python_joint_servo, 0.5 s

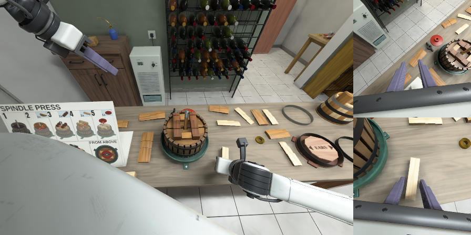R joints 62 33 -99 122 -152 80 87, 412 -75 32, 47 9 -88, 18 -98 0, 45. L joints 90 98 -62 122 -85 83 18, 412 422 351, 53 -7 -84, -14 -99 0, 35. Torso joints 391. Base. Camera 140 33 576, 58 27 -76, 43 -91 0
right.servo_j([1.085, 0.578, -1.726, 2.128, -2.645, 1.400, 1.512])
right.gripper.move(0.045)
left.servo_j([1.577, 1.709, -1.087, 2.134, -1.476, 1.445, 0.317])
left.gripper.move(0.035)
torso.move(0.391)
base.move(0.000, 0.000, 0.000)

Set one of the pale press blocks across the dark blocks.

right.servo_j([1.082, 0.581, -1.729, 2.124, -2.650, 1.387, 1.503])
right.gripper.move(0.004)
